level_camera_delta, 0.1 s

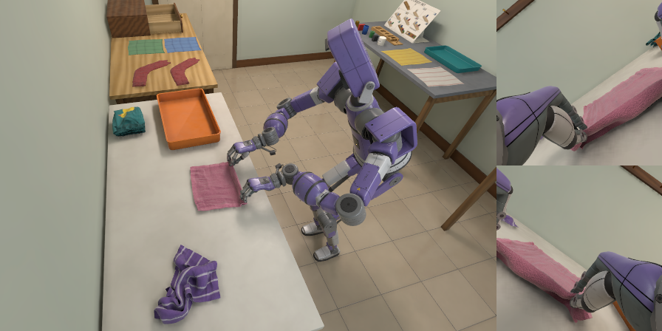R -25 998 999, -52 83 -21, -77 -56 -30, 0, tips 16 38 125, 22 54 127, 1 52 126, -12 47 122. L 34 999 801, -54 83 -16, 79 56 24, 0, tips 14 -39 124, 21 -52 126, 3 -54 126, -12 -47 121. Base. Camera 1034, 4 71 70, 100 -5 0

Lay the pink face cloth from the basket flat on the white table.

R501502501t504537481i496474488m503489494 L501502501500500500500t506467483i499522490m502511495r500500500 B500500500
